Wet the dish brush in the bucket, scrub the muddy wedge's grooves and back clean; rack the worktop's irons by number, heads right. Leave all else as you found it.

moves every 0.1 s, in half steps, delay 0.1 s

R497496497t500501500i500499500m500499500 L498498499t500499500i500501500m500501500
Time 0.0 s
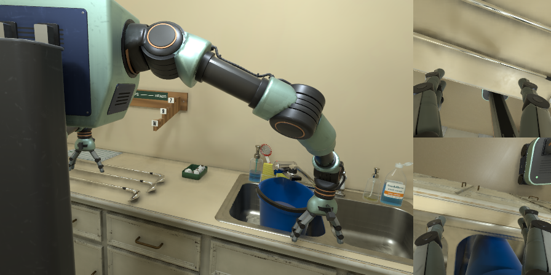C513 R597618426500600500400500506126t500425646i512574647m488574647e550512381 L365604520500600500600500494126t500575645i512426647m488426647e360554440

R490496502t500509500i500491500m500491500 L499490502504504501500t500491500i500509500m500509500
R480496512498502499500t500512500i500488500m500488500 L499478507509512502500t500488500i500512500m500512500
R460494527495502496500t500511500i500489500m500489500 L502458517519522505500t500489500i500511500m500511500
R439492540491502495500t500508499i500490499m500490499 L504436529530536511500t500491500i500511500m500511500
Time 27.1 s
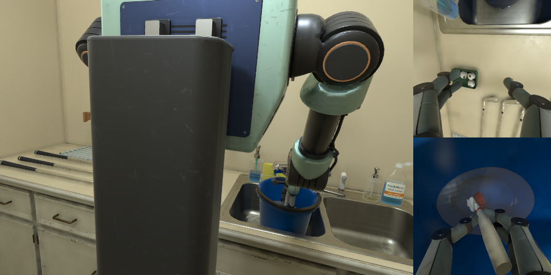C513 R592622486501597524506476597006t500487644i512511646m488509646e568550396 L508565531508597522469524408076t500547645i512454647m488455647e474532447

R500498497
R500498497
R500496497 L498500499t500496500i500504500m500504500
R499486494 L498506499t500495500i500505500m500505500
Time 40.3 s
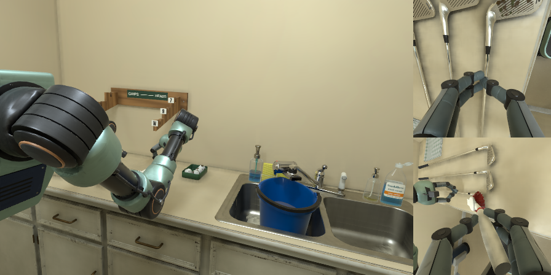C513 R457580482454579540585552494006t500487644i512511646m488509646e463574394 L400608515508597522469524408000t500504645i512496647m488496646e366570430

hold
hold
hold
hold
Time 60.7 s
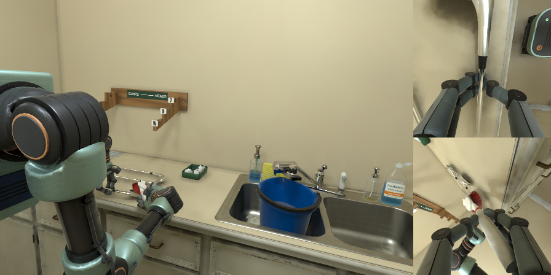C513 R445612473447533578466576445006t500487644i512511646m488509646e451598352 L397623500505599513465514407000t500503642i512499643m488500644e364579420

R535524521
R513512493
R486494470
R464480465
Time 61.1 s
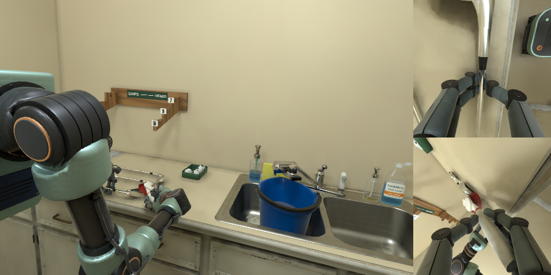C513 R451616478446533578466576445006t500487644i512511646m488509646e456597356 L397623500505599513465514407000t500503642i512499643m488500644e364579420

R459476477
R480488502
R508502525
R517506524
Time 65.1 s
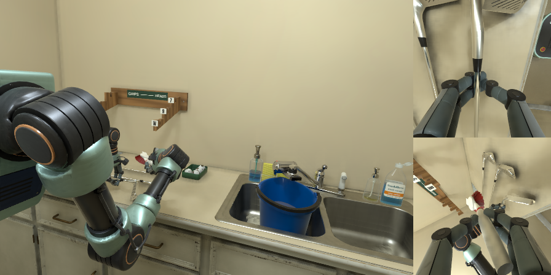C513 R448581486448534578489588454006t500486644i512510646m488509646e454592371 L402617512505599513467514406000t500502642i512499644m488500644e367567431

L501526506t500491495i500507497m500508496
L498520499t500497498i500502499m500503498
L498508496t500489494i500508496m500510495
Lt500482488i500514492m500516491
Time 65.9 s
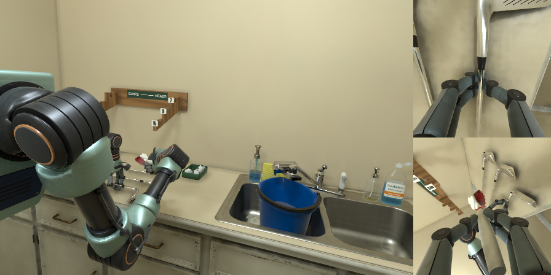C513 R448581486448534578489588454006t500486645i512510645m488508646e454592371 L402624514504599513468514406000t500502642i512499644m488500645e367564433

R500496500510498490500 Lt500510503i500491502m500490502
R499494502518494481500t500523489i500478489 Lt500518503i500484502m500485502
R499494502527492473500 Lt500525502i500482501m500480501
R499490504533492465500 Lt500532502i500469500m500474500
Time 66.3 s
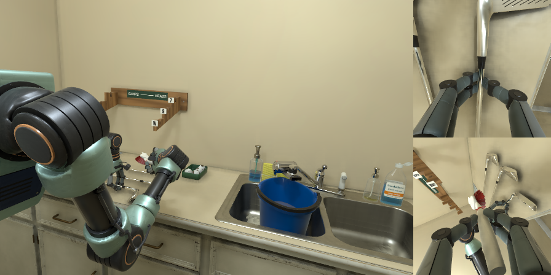C513 R448581487449533579496591459006t500486645i512510645m488508646e454592370 L402624514504599513468514406000t500508643i512492646m488491646e367564434

R499490507537490461500 Lt500540500i500471500m500468499
R498490509538490459500 Lt500546497i500470500m500470500
R501492508537490461500 L497506495t500542495i500482500m500480500
R499492507537492461500 L497502495t500532494
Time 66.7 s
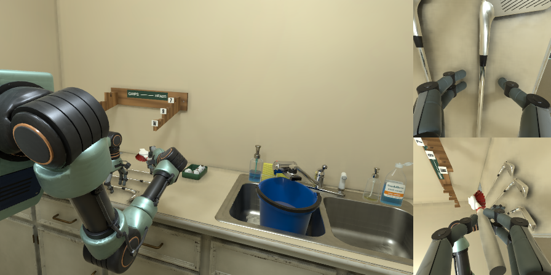C513 R448579488451526583523596484006t500486645i512510646m488508646e453592369 L403622514505599513468514406067t500543644i512460647m488460646e367564434

R501492508538492459500 L498490496t500518496m500497500
R499490507538492459500 L500468497501498498500t500506499
R499488507538492459500 L501446498501496496500t500484505
R498488506537494458500 L504424501499490486500t500478506
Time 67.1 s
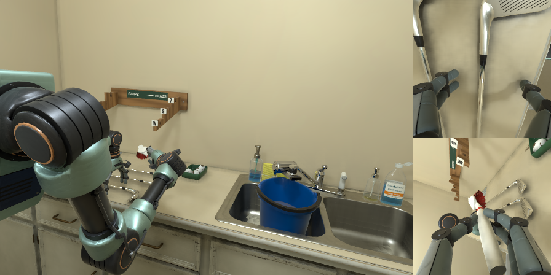C513 R448578491452517586549586511006t500486645i512510646m488508646e452593369 L403620514504599513469514406107t500575639i512451647m488450647e367564434

R499488507538494456500 L511406506495484478500t500480505
R499488507538494456500 L517392511491476467500t500489502
R500490510538494456500 L523384513488468457500
R500490510537496458500 L521380515487466453500
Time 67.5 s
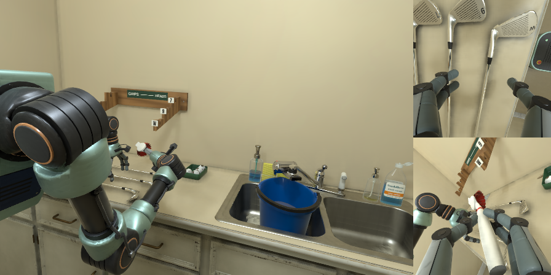C513 R448576493452509587571562533006t500486645i512510646m488508646e452593369 L405603516518598511481514403086t500553645i512450647m488450647e365561437

R499488507538496459500 L523376513485466449500
R499488507538496459500 L523374513485466449500
R499488507538496456500 L524374512483466448500
R499488507538498456500 L524376512483470448500
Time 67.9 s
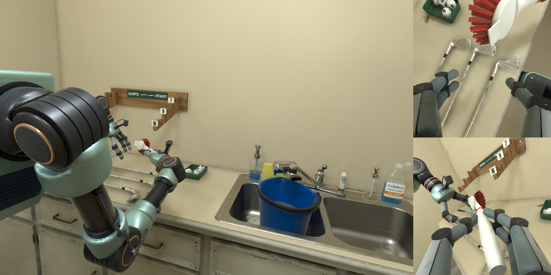C513 R448574495450500587583529548006t500486645i512510646m488508646e453592370 L411578519547588510509506401084t500551645i512450647m488450647e359556443

R501490508538498456500 L522386510484474451500
R501490508540498458500 L518406507486478460500
R501488508540498458500 L515428504490484468500
R499488507538500459500 L509458502492490481500
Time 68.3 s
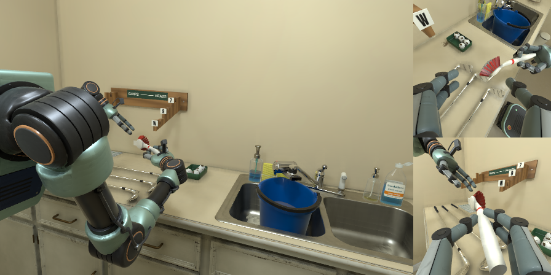C513 R448572497448493585585488551006t500486645i512510646m488508646e455591373 L416555522571569512528489404084t500551645i512450647m488450647e354551446

R499488507540500458500 L504476501496494489500
R499488507540500458500
R501488508538502459500
R501488508538502459500
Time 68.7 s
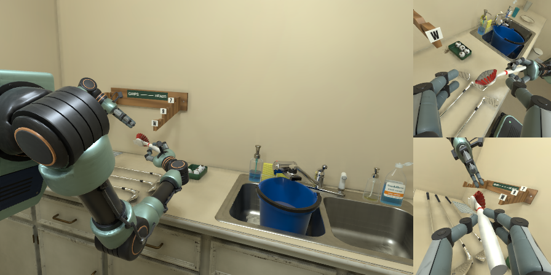C513 R448570499444486582576452543006t500486645i512510646m488508646e457589376 L417549523577563514531483406084t500551645i512450647m488450647e353550447

R501488508538502459500
R499488507540502460500t500523488i500479489
R499488507541502459500
R501488508540502460500
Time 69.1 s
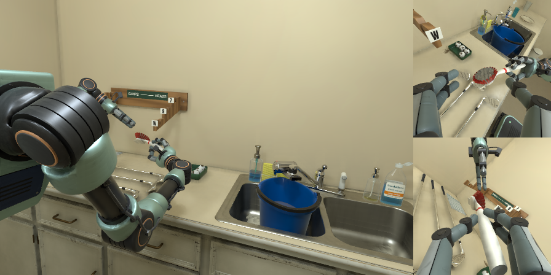C513 R448568501440480578558422525006t500486645i512510646m488508646e459586380 L417549523577563514531483406084t500551645i512450647m488450647e353550447

R501488508541502459500
R501490508542502462500
R499490507542502462500
R499488507540502463500
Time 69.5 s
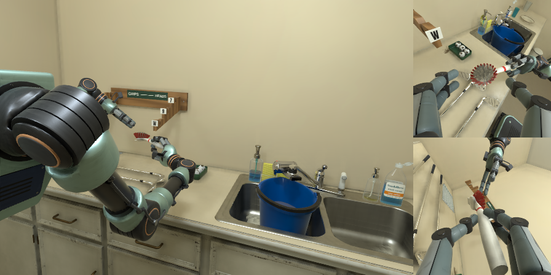C513 R448566504435476572533406499006t500486645i512510646m488508646e462582385 L417549523577563514531483406084t500551645i512450647m488450647e353550447

R499488507539502465500
R501490506532502470500
R500492503525502476500
R500494500514502486500
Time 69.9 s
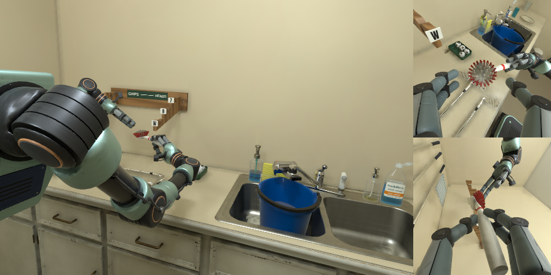C513 R448564505430474566510404473006t500486645i512510646m488508646e465577390 L417549523577563514531483406084t500551645i512450647m488450647e353550447

R500494497508502494500
hold
hold
hold
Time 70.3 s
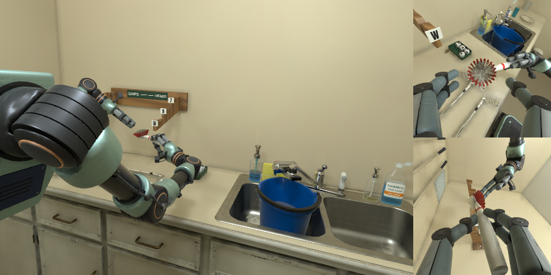C513 R448564506429474565503406466006t500486645i512510646m488508646e465576391 L417549523577563514531483406084t500551645i512450647m488450647e353550447

hold
hold
hold
L501498496
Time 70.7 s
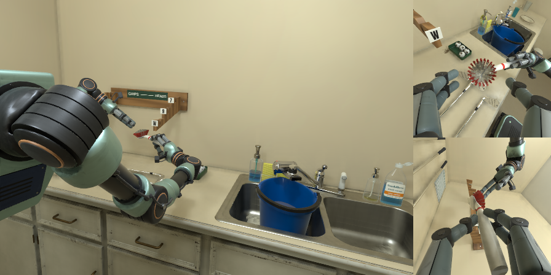C513 R448564506429474565503406466006t500486645i512510646m488508646e465576391 L417549523577563514531483406084t500551645i512450647m488450647e353550447

hold
hold
hold
L510508498497500500500t500498500i500505500m500505500
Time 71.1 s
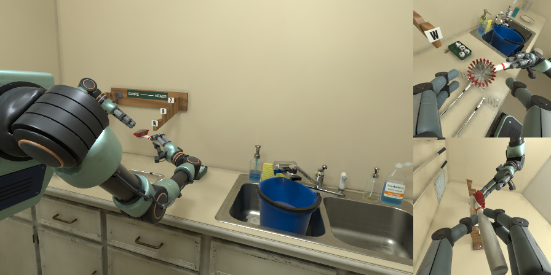C513 R448564506429474565503406466006t500486645i512510646m488508646e465576391 L418549522577563514531483406084t500551645i512450647m488450647e353550447

L524520499496500502500
L536528501496498502500t500497500i500505500m500505500
L540530502496498502500t500496500i500505500m500505500
Rt500524487i500480490 L537528502i500505500m500505500
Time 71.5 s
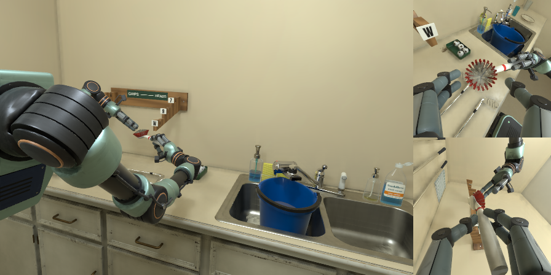C513 R448564506429474565503406466006t500486645i512510646m488508646e465576391 L422553523576564513531481407078t500550645i512455647m488454647e356550446

L530522501t500497500i500505500m500505500
L517514501t500497500i500505500m500505500
L508508499t500496500i500505500m500505500
L503502497t500495500i500505500m500505500
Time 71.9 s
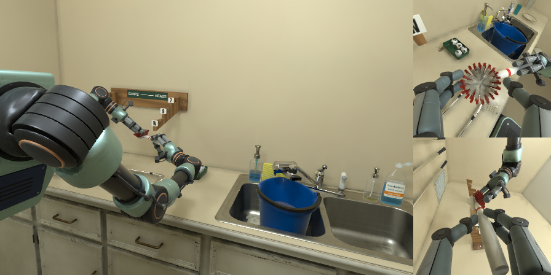C513 R448564506429474565503406466006t500486645i512510646m488508646e465576391 L428558524576564512532480407069t500546645i512460647m488460647e360549446

Lt500495500i500505500m500505500
Lt500495500i500505500m500505500
Lt500495500i500505500m500505500
Lt500495500i500500499m500505500
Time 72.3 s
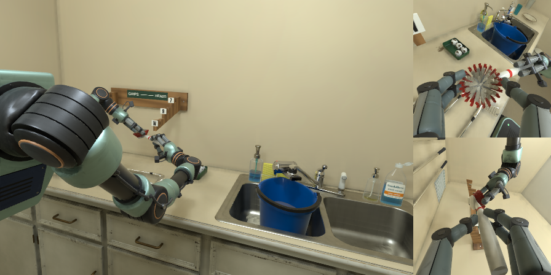C513 R448564506429474565503406466006t500486645i512510646m488508646e465576391 L429559524576564512532480407058t500540645i512465647m488465647e360549446

Lt500495500i500499500m500505500
Lt500501500m500505500
Lt500501500m500505500
Lt500496499i500503499m500503499
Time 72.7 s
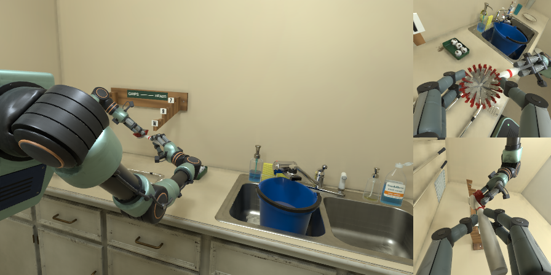C513 R448564506429474565503406466006t500486645i512510646m488508646e465576391 L429559524576564512532480407054t500537646i512464647m488469647e360549445

Lt500486498i500509499m500508498
Lt500478495i500515497m500514496
Lt500476494i500516497m500517496
Lt500477494i500518496m500519495
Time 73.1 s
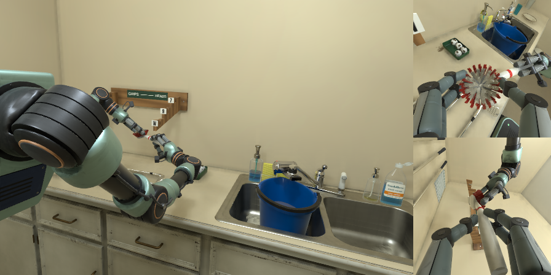C513 R448564506429474565503406466006t500486645i512510646m488508646e465576391 L429559524576564512532480407050t500535645i512466646m488470647e360549445

R501498496
Rt500518491i500485493m500488494
Rt500506497i500495498m500496498
Rt500499500i500501500m500501500
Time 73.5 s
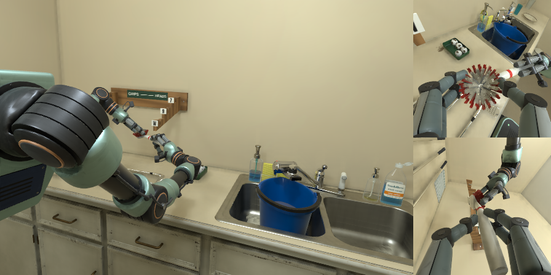C513 R448563506429474565503406466006t500486645i512510646m488509646e465576391 L429559524576564512532480407049t500534645i512467646m488470647e360549445

Rt500498500i500502500m500502500
Rt500497500i500503500m500503500
Rt500496500i500503500m500504500
Rt500490500i500511500m500514500
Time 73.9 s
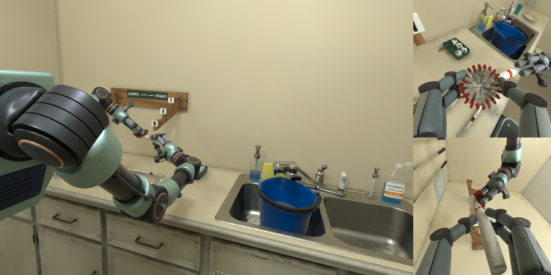C513 R448564506429474565503406466012t500483645i512514646m488511646e465576391 L429559524576564512532480407048t500534645i512467646m488470647e360549445

Rt500493500i500512500m500512500
Ri500509500
Ri500503500
R499496494
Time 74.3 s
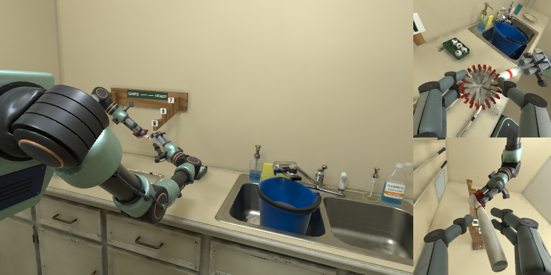C513 R448564506429474565503406466031t500475645i512524646m488523646e465576391 L429559524576564512532480407048t500534645i512467646m488470647e360549445

R506498489
R515500481
R531502466
R543502453
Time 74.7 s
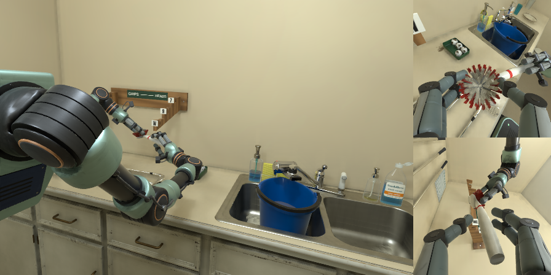C513 R450564504429474566503406466032t500475645i512524646m488524646e466577390 L428559524576564512532480407048t500534645i512467646m488470647e360549446

R555508442498500499500
R561510434494502498500 L498496496
R557516430482506493500 L491492498503500505500
R549524427469512488500 L483486502510498510500
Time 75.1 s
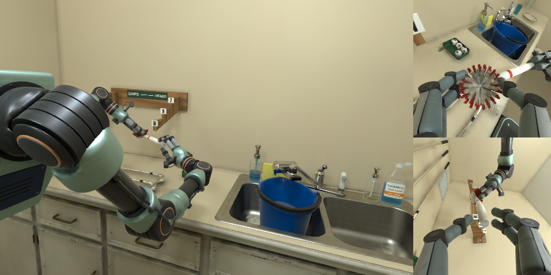C513 R461566494429476566502405468032t500475645i512524646m488524646e472582380 L429559524576564512532480407048t500534645i512467646m488470647e360549446

R535530428454520483500 L475476503519498515500
R526534431445526481500 L466472503525498520500
R520538431440532482500 L457464509530498527500
R518542430437540482500 L449460512535498533500
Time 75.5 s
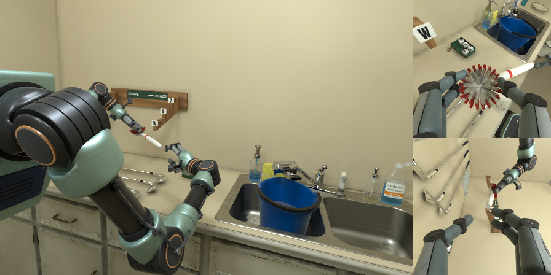C513 R469573480437505578489401497032t500475645i512524646m488524646e479589361 L424555525569570520534494406048t500534645i512467646m488470647e360549445

R517544429437546482500 L446456513538496536500
R518546424436554484500 L440454513541496538500
R521546424438560488500 L436452512540494540500
R522546422438568491500 L433450513541492541500
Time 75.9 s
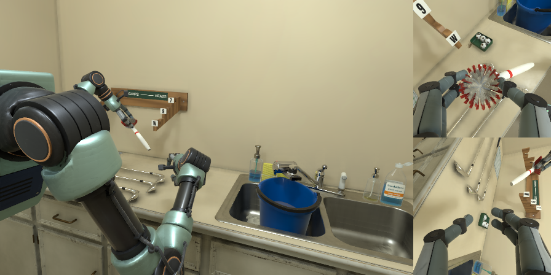C513 R474583465466547582484412544032t500475645i512524646m488524646e479593349 L413547529550576541534527410048t500534645i512467646m488470647e362550444

R523544424441572493500 L430448513542490544500
R520540431448566497500 L430450513542490544500
R515534443456556500500 L433450513539490544500
R510522459469540500500 L440456510535490539500
